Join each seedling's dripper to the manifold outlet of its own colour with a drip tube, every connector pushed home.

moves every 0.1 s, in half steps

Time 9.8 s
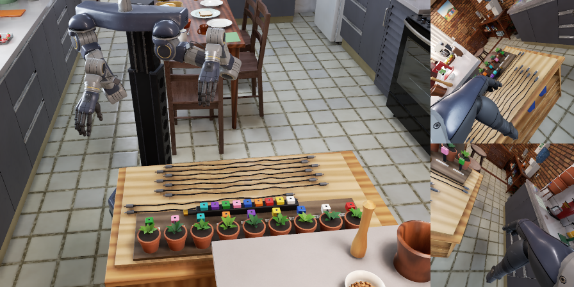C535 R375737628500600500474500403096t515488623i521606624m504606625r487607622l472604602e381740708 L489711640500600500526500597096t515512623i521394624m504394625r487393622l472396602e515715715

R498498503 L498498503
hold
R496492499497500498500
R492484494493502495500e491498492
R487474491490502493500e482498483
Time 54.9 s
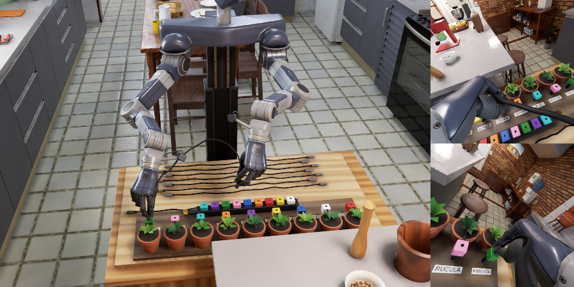C535 R443751515497597476478475406000t518541624i524550626m507557626r490542559l478541553e419722624 L518729529461592501488494599000t515462625i523453624m506446627r490458558l478459553e575703618

hold
hold
R493528503t498505499i499497499m499493498r500500501l501499501 L497502501498500499500
R496524502t498501499i499501499m499496498r500500502l500500502 L495502504497500498500
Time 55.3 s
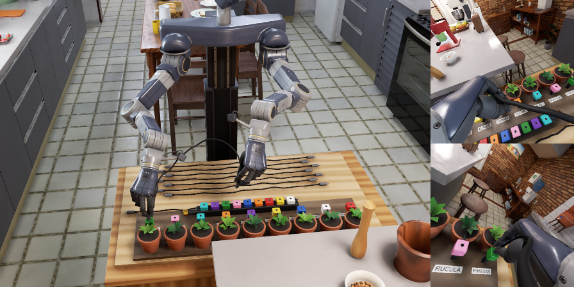C535 R443751515497597476478476406000t517541624i524550626m507557626r490542559l479540554e419722624 L518729529462592500488495599000t515462625i523453624m506446627r490458558l478459552e576703618

R499518502503500499500t498495500i501509501m499501499r500497504l500499505 L490500508495500497500
R499510502i501509501m500500499r500497504l500499504 L487498513492500497500
R499500502500500500500t498490500i501508499m500506500r500498503l500500503 L486498517487500494500
R497488505t497495500i500507499m500503500r500500502l500500502 L484498523486502493500e518506505
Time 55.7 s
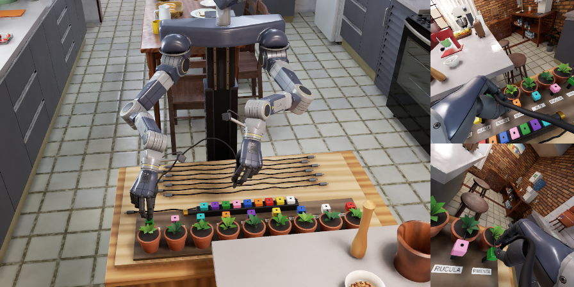C535 R443752515497597477478476405008t516534624i524556627m506560625r490539563l478540558e419722624 L515730531465593495488501599000t515462625i523453624m506446627r490458558l478459552e578705619

R486480510t498490500i500513499m500508500 L481496531486502493500e517502504
R475476512t500497500i500507500m500503500r500501501 L483496532484502492500
R470470511502500501500t500494500i500508500m500506500r500501501l501499501 L481498531482502490500
R474460506506500502500t501498500i500503499m500503500r500501501 L482500526484502492500
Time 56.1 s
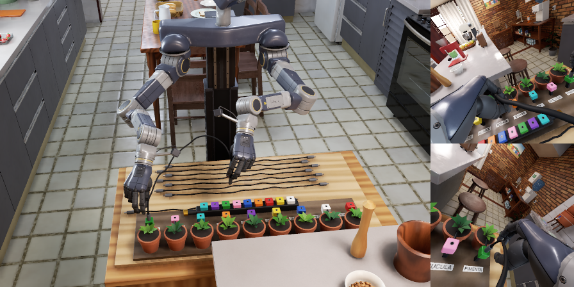C535 R438746517496597477478477405026t515526624i524567626m506567625r491540565l479539560e416721625 L511729537471594482490516598000t515462625i523453624m506446627r490458558l478459552e582706620

R481446504512500501500t500493500i500507499m500507500 L481504524487502491500
R486432503513500502500t500497500i500504500m500503500e504442476 L485508521488502492500
R488422504510500500500t500491500i500509500m500509500e504444481 L489516519491506496500
R488422507504498498500t500496500i500504500m500504500e499452487 L493524517494510498500
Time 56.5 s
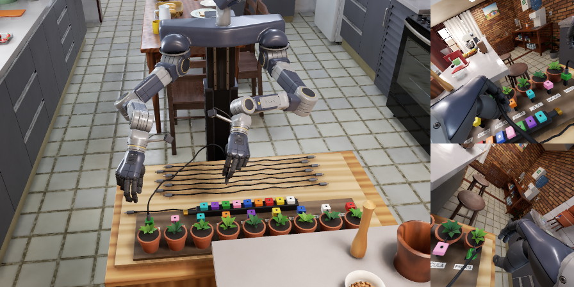C535 R434731517496599485478485404041t515519624i524575625m506575625r491540566l479539560e416710622 L508732540475594476495524597000t515462625i523453624m506446627r490458558l478459552e583708621

R492436509497494493500t500494500i500506500m500506500 L495532511498512499500
R493454510492490487500t500499500i500501500m500501500 L498536506502512501500
R498476511487486479500 L501538503503512502500
R502492511485482475500t500502500i500497500m500497500 L502538501503512502500
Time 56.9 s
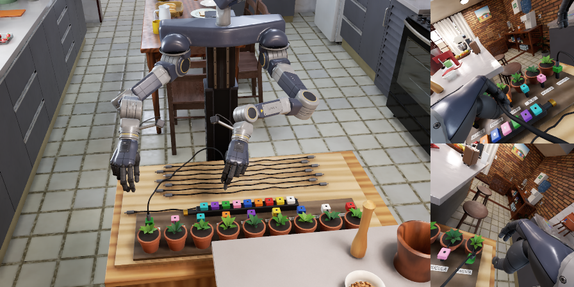C535 R433723519509597479485480403045t515517624i524577625m506577625r491540566l479539560e412709624 L507740541473594479504523597000t515462625i523453624m506446627r490458558l478459552e585713623

R504500512484480474500t501505500i500499500m500498500l500500499 L502534501503512502500e507514507
R505498511482480473500t500503500i500498500m500497500 L503530502503510502500e505512506
R507498512482480473500t500502500m500499500 L503526502503508502500e504510505
R505498511482480473500t500506499i500496500m500497499r499500498l500501498 L503524502502506501500e501508503
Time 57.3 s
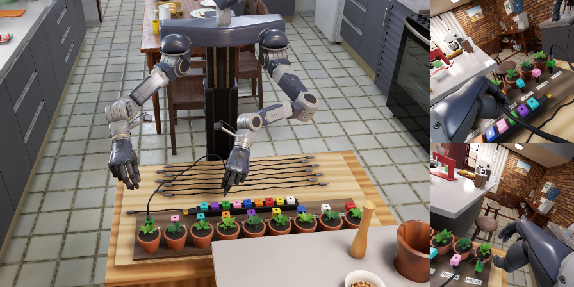C535 R435723520532590470494470405039t515521624i524574625m506574625r490540565l479539559e409718630 L507747541470594483510520597000t515462625i523453624m506446627r490458558l478459552e586716624

R503498509483480472500t500503500i500496500m500496500r500500501l500500501 L503520502502506501500
R505500511483480472500t500503500i500496500m500496500r500500501l500500501 L502518501502506501500
R507500512484482474500t500502501i500496501m500496501 L502514501501504503500
R506500509485484475500t500502500i500499500m500499500 L502512504
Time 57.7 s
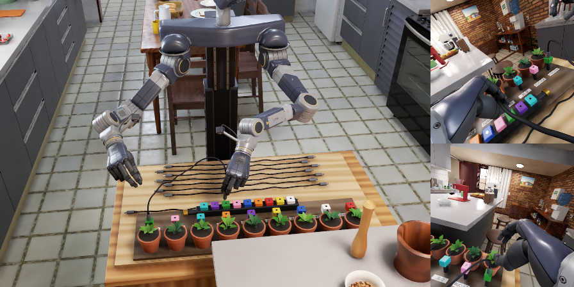C535 R436722522553577465500458409029t515525624i524569626m506569625r490540566l479539560e411727634 L507751541468594485513520597000t515462625i523453624m506446627r490458558l478459552e587718625

R504500508488486482500i500497500m500498500 L502506504500502500500
R504498505491490489500t500503499 L502504501
Rt500507499i500495499m500496499r500500498l500500498 L502500501
Rt500501500i500499500m500499500r499500500l501500500
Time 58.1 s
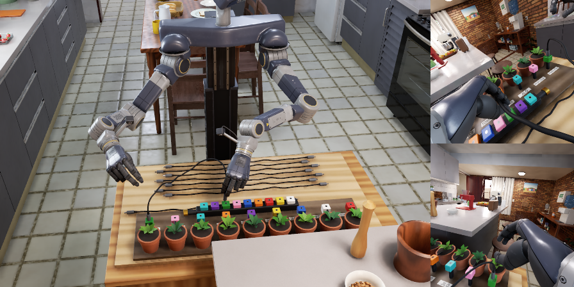C535 R437722522561571465502454411023t515528624i524566625m506567625r490540565l479539559e413729634 L507752541469594486514519597000t515462625i523453624m506446627r490458558l478459552e587718625

Rt500498501i500501500r500500501
R502498504500500500500r500500501l500500501
hold
L506498502
L509498501
L509500501
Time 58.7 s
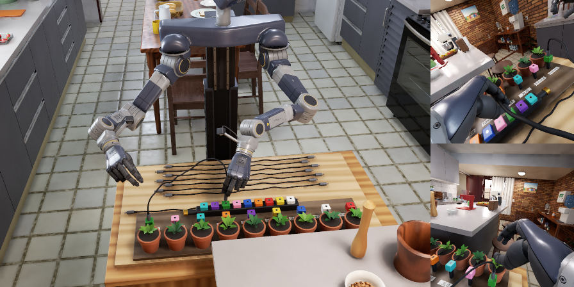C535 R437722522561571465502454411025t515527625i524567625m506567625r490540566l479539560e413730634 L507752541469594486514520597000t515462625i523453624m506446627r490458558l478459552e587718626

L505504503
L502506504
L501506503
L502506501
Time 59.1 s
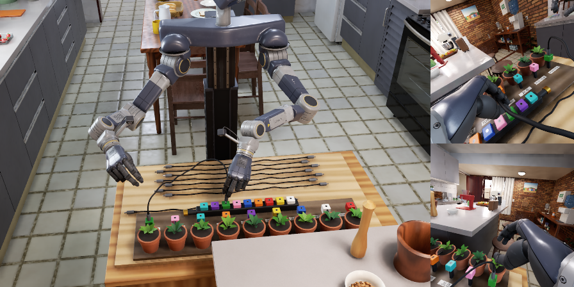C535 R437722522561571465502454411025t515527625i524567625m506567625r490540566l479539560e413730634 L508753541468594486514519597000t515462625i523453624m506446627r490458558l478459552e587719626

L501508503
L502508504
L502508504
L502508504
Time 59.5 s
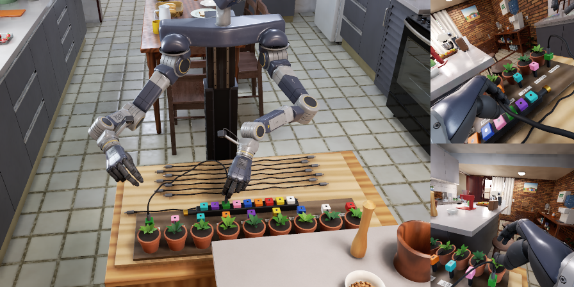C535 R437722522561571465502454411025t515527625i524567625m506567625r490540566l479539560e413729634 L508754541468594485514520597000t515461625i523453624m506446627r490458558l478459552e587720626

L501508503501500498500
L497508505497500486500
L494510508493500471500
L490512510490500464500e474476482
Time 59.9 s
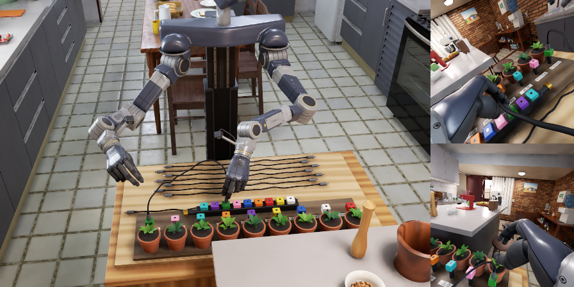C535 R437722522561571465502454411025t515527625i524567625m506567625r490540566l479539560e413729634 L508755541478596483516521596000t515461625i524453624m506445627r490458558l478459552e585718625

L490514510491500467500e472478484
L495512507495500479500
hold
hold
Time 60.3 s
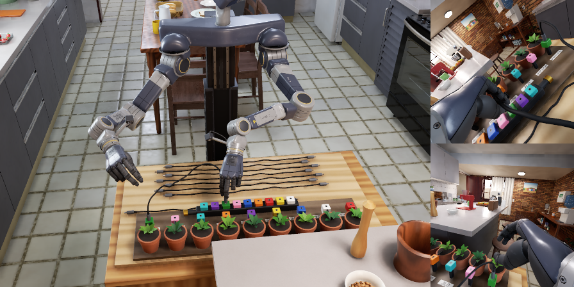C535 R436722522561571465502454411025t515527625i524567625m506567625r490540566l479539560e413729634 L506755542493597478520523595000t516461625i524453625m506445627r490458558l478459552e582715623

L505510503501500498500
R503498502
L503510502
hold
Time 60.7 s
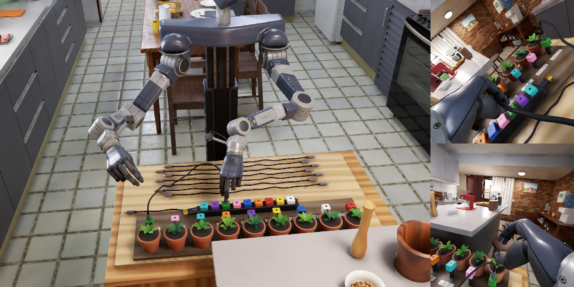C535 R437722522561571465502454411025t515527625i524567625m506567625r490540566l479539560e413729634 L506755542493597478520523595000t516461625i524453625m506445627r490458558l478459552e582715623

L504512501t500490496m500509496r500500499l500500499
L504512498
L505514496i499504499r500499499
L505518496r500499499
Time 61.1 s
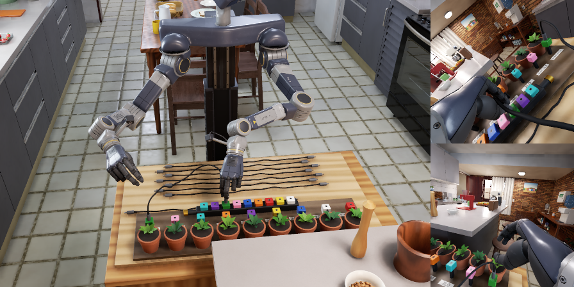C535 R437722522561571465502454411025t515527625i524567625m506567625r490540566l479539560e413729634 L507755541493597477520524595000t516460624i524452625m507445627r490457557l478459552e581715623

L504522498
L506524499
L506526499
hold
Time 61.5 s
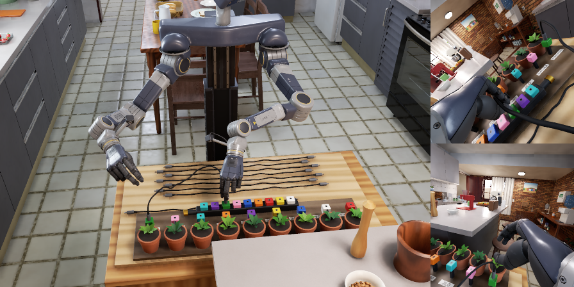C535 R437722523561571465502454411025t515527625i524567625m506567625r490540566l479539560e413729634 L506756541493597477520524595000t516459624i524452625m507445627r490457556l478459551e581715623

L506524502
hold
hold
Lt500491498i498505498l500499499
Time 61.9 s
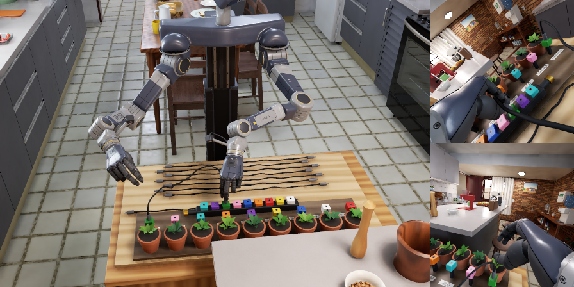C535 R437722522561571465502454411025t515527625i524567625m506567625r490540566l479539560e413729634 L506756541493597477520524595000t516459624i524452625m507445627r490457556l478459551e581716623

L505524503t500490497
L505528506
L504524505
L505526503
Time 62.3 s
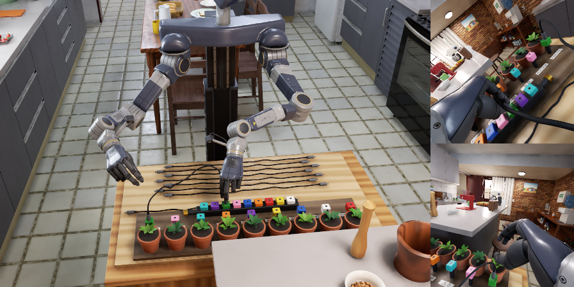C535 R437722522561571465502454411025t515527625i524567625m506567625r490540566l479539560e413729634 L506757542493597477520524595000t516459624i524452625m507444627r490457556l478458551e581716623

hold
L506526502
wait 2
L504522501
L504514501
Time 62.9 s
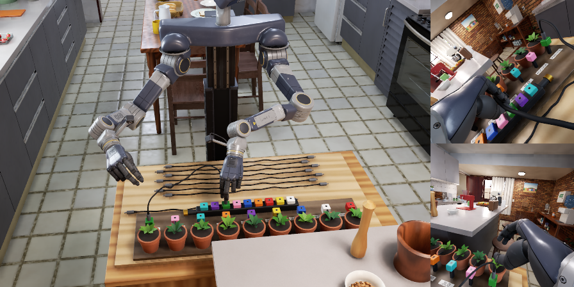C535 R437722522561571465502454411025t515527625i524567625m506567625r490540566l479539560e413729633 L506757542493597477520524595000t516459624i524452625m507444627r490457556l478458551e581716623

L503506502500500500500t500493498i498502499m499508496r500501502l501501502
L503498502t499499499i500497500m500503497r500504504l501501503
L505496503t499507500i501490500m500495498r500502508l501502507
L506494502t499503500i501493500m500499498r500501507l500501504
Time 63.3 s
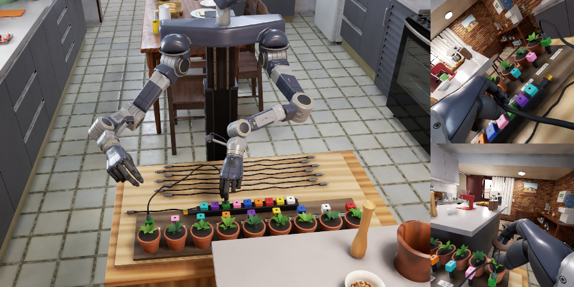C535 R437723522561571465502454411025t515527625i524567625m506567625r490540566l479539560e413729634 L507757542493597477520524595000t516461624i524448625m507443626r490460561l479459554e582716623

L512492501t498511500i500487500m500491499
L519488501t499505500i499494500m500496500r500500502l500500502
L526480498502500501500t500510500i499490500m500491500
L531470494504500501500t500503500i499496500m500497500r500500501e517478500
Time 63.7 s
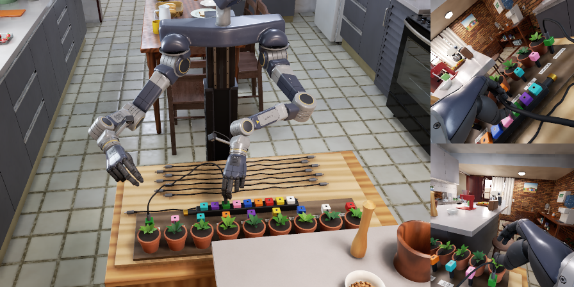C535 R437722522561571465502454411025t515527625i524567625m506567625r490540566l479539560e413730634 L510754541493597478520523595018t515470624i524437625m507436625r490460565l478460558e584715624

L528452495509500501500t500508500i500491500m500492500l500501501e512464493
L519438496513500502500t500503500i500496500m500497500e502456489
L516426498512500501500t500509500i500492500m500492500
L513420499507500500500t500504500i500497500m500496500l501500501
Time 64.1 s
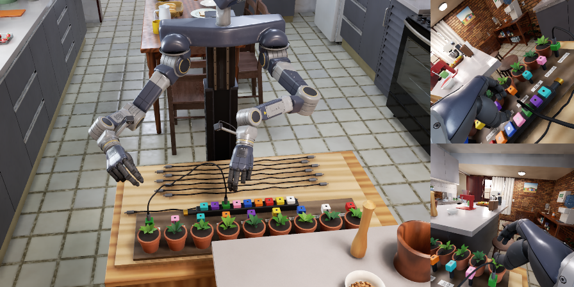C535 R437722522561571465502454411025t515527625i524567625m506567625r490540566l479539560e413730634 L514744540492598484520517597031t515476624i524430625m507430625r490460566l478461559e586707622

L514418500504500501500t500508500i500492500m500492500
L514422500t500503500i500497500m500497500
L512440501t500506500i500494500m500495500
L506462502e497478498
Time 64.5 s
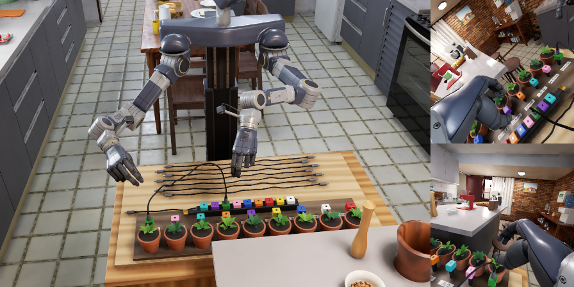C535 R437722522561571465502454411025t515527625i524567625m506567625r490540566l479539560e413730634 L517726539492599487520514597046t515484624i524422625m507422625r490460566l479461560e586699621

L503482502e498486499
L503494502
hold
hold
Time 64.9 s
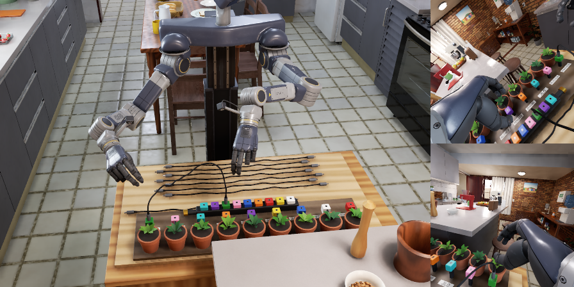C535 R437722522561571465502454411025t515527625i524567625m506567625r490540566l479539560e413729634 L517724539492599487520514597051t515487624i524420625m507420625r490460566l479461560e586697621

R517498511501500503500 L508502506i500501500
R535500519503498507500 L516508508t500498500
R560504533505496511500 L528514512498496499500t501494500i500502500m500502500r500500499l500500499
R582504544505494513500e495516514 L539520517498494499500t500496500i500503500m500503500r499500500l500501500
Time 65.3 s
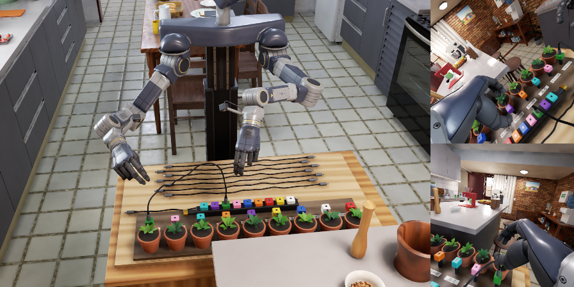C535 R443723526559574467505456411025t515527625i524567625m506567625r490540566l479539560e413732636 L520725540493599486519515597049t515485624i524421625m507421625r490460566l479461560e588699622

R594504550506494516500 L551528520497494501500t500497500i500502500m500502500r500500499l500500499
R597506554508494517500 L557530522497492501500t500494499i500504500m500504499r500500498l500500498e548522525
R599506553508494517500 L559532523498492499500t500499500i500500501m499500500r500500501l501500500e547516527
R598506552508494517500 L559534523498492499500t500496500i500502500m500502500r500499500l501500500
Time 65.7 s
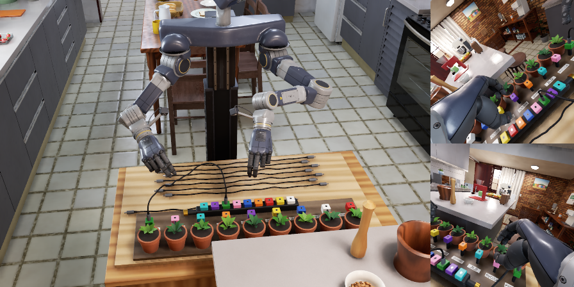C535 R461725535551581472513461409025t515527625i524567625m506567625r490540566l479539560e413734638 L530731544493599485514516598040t515479624i524424625m507424625r490460565l479461558e599703627

R598508552508494517500 L559534523498492499500t500499501i500503500m500502501r500500501l500500501
R595508553508494517500 L559532523498492499500t500499500i500502500m500501500
R595506553508494517500e517484471 L561532524498492499500t500494499i500504500m500503500r500500498l500500499
R596506551508494517500e521478466 L559534523497492498500t500496500i500505500m500505500r500500501l500500501
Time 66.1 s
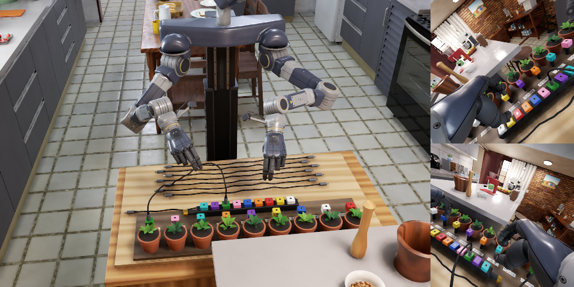C535 R484727548540590480523469408025t515527625i524567625m506567625r490540566l479539560e416733634 L545739549495598483508518598036t515477624i524427625m506426625r490460565l479461559e608710635

R598506552506494519500e530478460 L559534523497492498500i500505500r500500501l500500501
R598508552506494519500e539476457 L559532523498492499500t500498500i500505500m500505500
R593512551508494517500e544476457 L559532523498492499500t500501500i500501500m500501500
R590520549506494516500e549480461 L557532522498492499500t500496499i500502499m500502499r500500499l501500499
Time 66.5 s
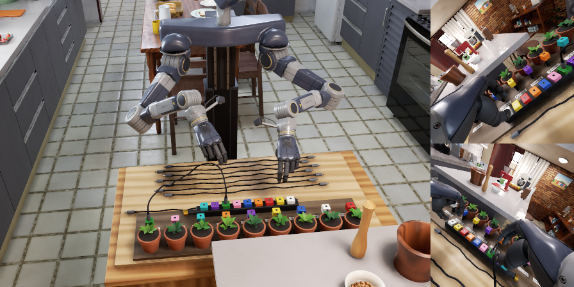C535 R505730559528595486530478407025t515527625i524567625m506567625r490540566l479539560e424728625 L558747553497598480502520598026t515474624i524432625m506432625r490460566l478461560e616716644

R583538545506494516500e551490467 L557536522498492499500t500498500i500504500m500503500r500500499l501500500
R574556541508494517500e550498476 L554536520498492499500t500499500i500501500m500501500
R565570537508494517500e549506485 L547540520498492496500t500495499i500503500m500502500r500500498l500500498
R560578533508494517500e548512489 L539544517498492496500t500501500i500500501m500499500r500500501l499500500
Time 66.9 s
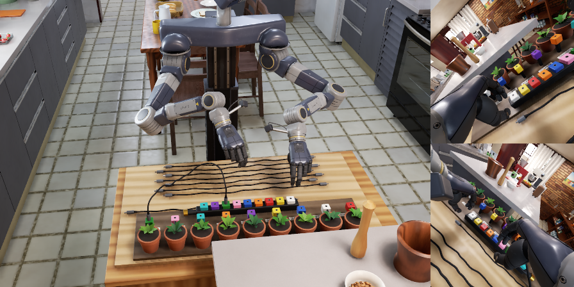C535 R521741568515598492537487408025t515527625i524567625m506567625r490540566l479539560e435727619 L570755558500598479496521598022t515471624i524435625m506433625r490460565l479461559e620721654

R556580531506496516500e549512492 L527544514498494499500t500497500i500502500m500502500r500500501l500500499
R551574528504496515500 L518538510498496499500t500500501m500503500l500500501
R539554521505496511500 L511526505498496499500t500499500i500503499m500501500
R523534516503496507500 L505516503t500494499i499505499m500503499r500500498l500500499
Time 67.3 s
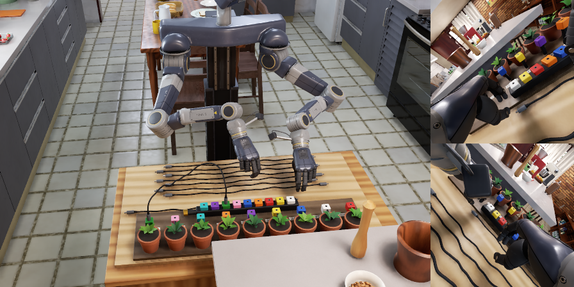C535 R532757573505600497541495409025t515527625i524567625m506567625r490540566l479539560e445729618 L575764559501597477493523597018t515470624i524437625m506436625r490460566l478461559e620727659

R509514508501498503500 L501506503t500499500i500501500m500501500r499500500l501500500
Lt500496499i500501500m500502500r500500499l501500499
L496498502t500503501i501497501m500500501r500500501l500500501
Ll500500501
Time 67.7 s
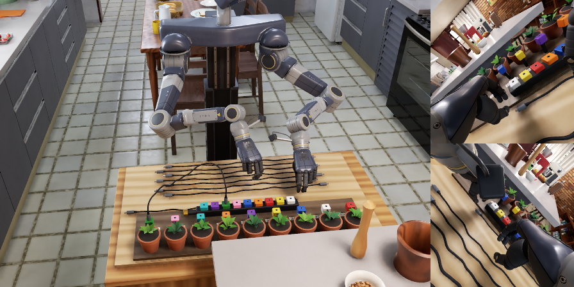C535 R533759574503600497542496409025t515527625i524567625m506567625r490540566l479539560e446730618 L575765559502597478492523597013t515466624i524439625m506437625r490460565l479461559e620727660

hold
hold
R496498502 L497498501
R493498503
hold
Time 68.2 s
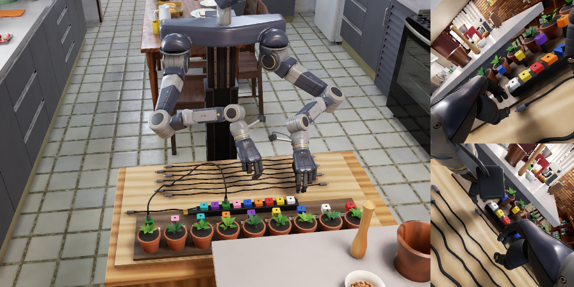C535 R533759574503600497542496409025t515527625i524567625m506567625r490540566l479539560e446730618 L575765559502597478492523597017t515469624i524437626m506437625r490460566l479461559e620727659

L496498502
hold
hold
L494506501
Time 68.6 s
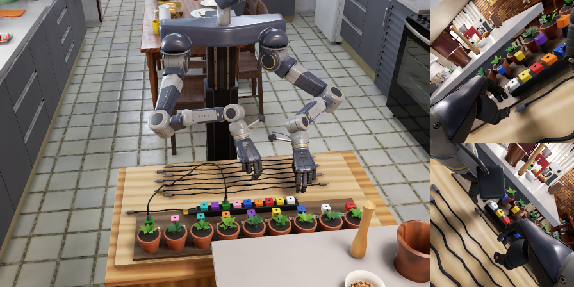C535 R533759574503600497542496409025t515527625i524567625m506567625r490540566l479539560e446730618 L575765559502597478492523597017t515469624i524437626m506437625r490460566l479461559e620727659

L489514502e495504494
L482526502e490510493
L480534501e486518493
L482536502e486520495
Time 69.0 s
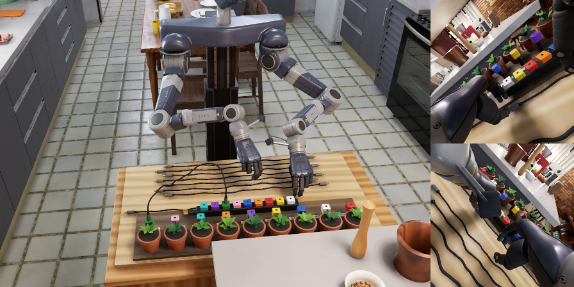C535 R533759574503600497542496409025t515527625i524567625m506567625r490540566l479539560e446730618 L572770559502597478492522597017t515469624i524437626m506437625r490460566l479461559e618730658

L488532504e487518498
R499498502 L493524503500498500500e490512500
L494520501
L494512501
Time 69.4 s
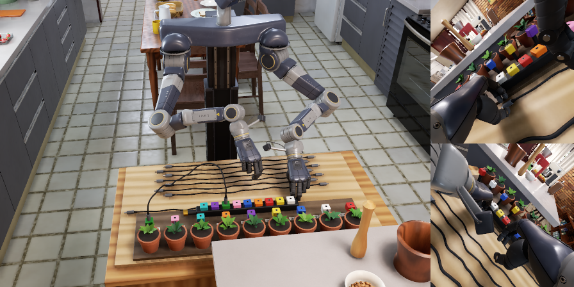C535 R533759574503600497542496409025t515527625i524567625m506567625r490540566l479539560e446730618 L571775559502597477491523597017t515469624i524437626m506438625r490460566l479461559e616733659

L494508501
Lt500496500i500505500m500504500
Lt500495500
Lt500495500i500506500m500505500
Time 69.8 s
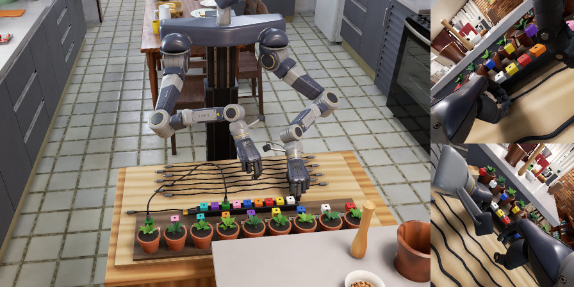C535 R533759574503600497542496409025t515527625i524567625m506567625r490540566l479539560e446730618 L570776559502597477491523597010t515466624i524441626m506441625r490460566l479461559e616733659

Lt500496500i500506500m500505500
L499506502t501498499i499502499m500501499
Lt502491497i498505498m500503498r500500498l500500499
Lt502485494i498507496m500506496r500500497l501500497
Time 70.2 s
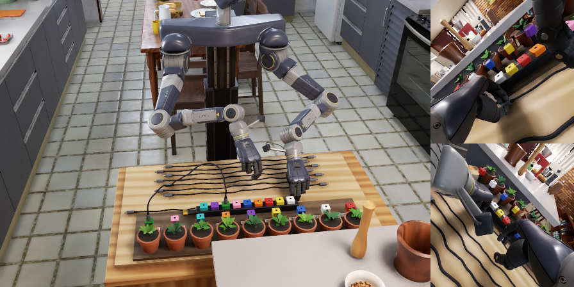C535 R533759574503600497542496409025t515527625i524567625m506567625r490540566l479539560e446730618 L570776559502597477491523597007t514465624i524443626m506442625r490460566l478461559e616733659

Lt502486495m500506497r500500497
Lt501493498i499505498m500503499r500500497l501499497
Lt501495499i499503499m500502500r500500497
Lr500499498
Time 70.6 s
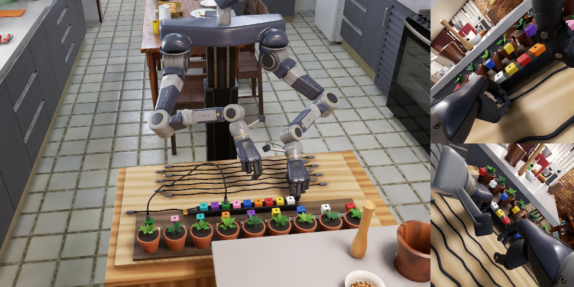C535 R533759574503600497542496409025t515527625i524567625m506567625r490540566l479539560e446730618 L570776559502597477491523597006t515464624i524442625m506442625r490460561l479460555e616733659

hold
hold
L499496502
L499482502500502500500
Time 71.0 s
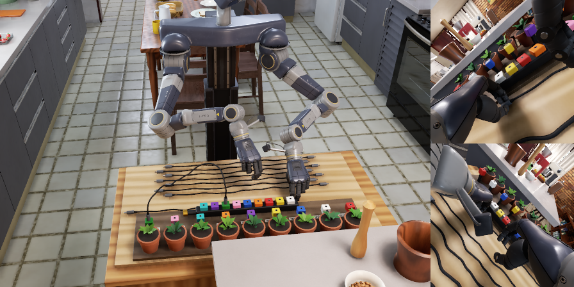C535 R533759574503600497542496409025t515527625i524567625m506567625r490540566l479539560e446730618 L570776559502597478491522597007t515464624i523442625m506442625r490459561l479460555e616733659

L501456506496504502500i500504499m500503498
L507432512493506503500t501496499i500503500e523474509
L513412516490508508500t500497499i500502500m500501499e534464521
L515406520486512510500t499503502i500500501m500500502r500501505l500501505e536464529
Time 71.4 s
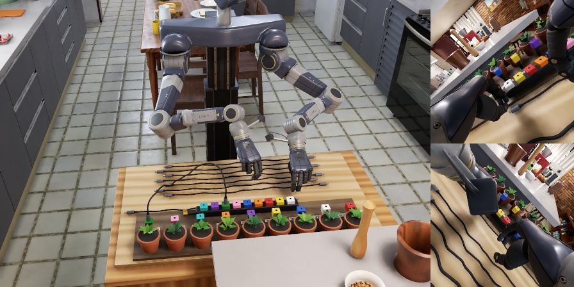C535 R533759574503600497542496409025t515527625i524567625m506567625r490540566l479539560e446730618 L571766560499597474494526597000t516458623i523446625m506445623r490459561l479460555e621728662

L510438514491510506500t499501502i500503501m500502502e521478522
Lt500500501m500503501r500500504e507492505
Li500501500m500501500l500500501
Lt501492497i499505498m500504498r500499499l500500499
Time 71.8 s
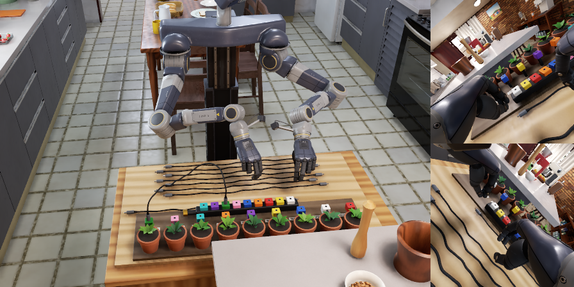C535 R533759574503600497542496409025t515527625i524567625m506567625r490540566l479539560e446730618 L573755562494595470498530595000t515459624i523448626m506447625r490460566l479461560e624725665

Lt501486495i498507497m499506497r500500497l500500497
Lt502484494i498508496m499507496l501500497
R497498505 L498500503t501489496i499506498m499505498
R491498506 L496504502501498498500t501495498i500503499m500502499l501500500
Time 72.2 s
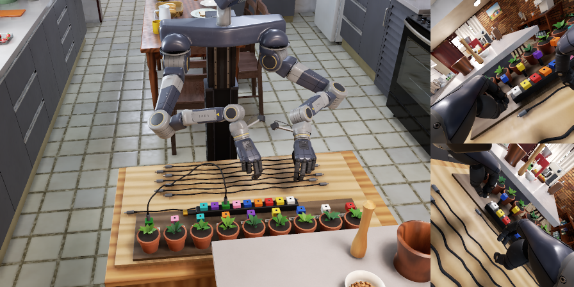C535 R533759574503600497542496409025t515527625i524567625m506567625r490540566l479539560e446730618 L573755562494595470498530595000t515456623i523449625m506449624r490460563l479461557e624725665

R483500508 L494512501504496498500t500504501i500496500m501496501r500500502l500500502
R473500511 L491520499505494496500t500509501i501492500m501493501
R470500516 L488524499506494495500m500493501r500500502
R475498515 L489526502506492495500t500508500i500494500m500494500l500500501
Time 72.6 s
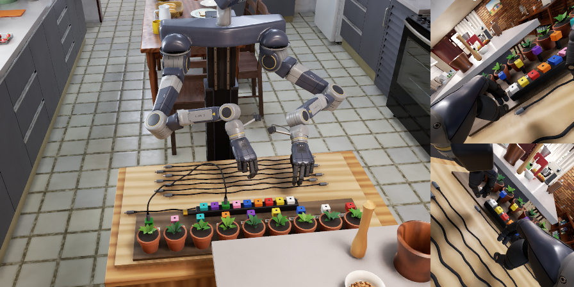C535 R529759576503600497542496409025t515527625i524567625m506567625r490540566l479539560e442732620 L572759562497596472496528596002t515462624i524444625m506444625r490460565l479461559e622727662

R483498510 L490526500506492495500t500505500i499495500m500495500
L493528500506494495500t500504500m500496500
L494532498505496496500
L498536496e488510492
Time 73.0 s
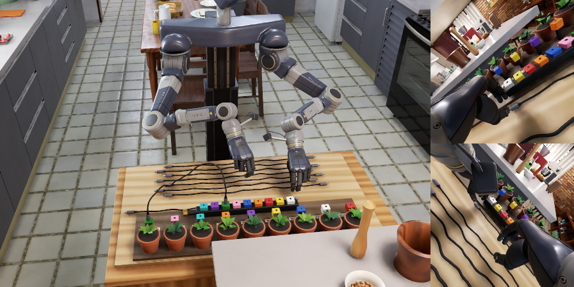C535 R526759577503600497541496409025t515527625i524567625m506567625r490540566l479539560e440733621 L570765562502597477492523597015t515468624i524438625m506438625r490460566l479461559e619729659

L499538494e491510496
L498532496e491512499
L497526498e491512499
L500522500
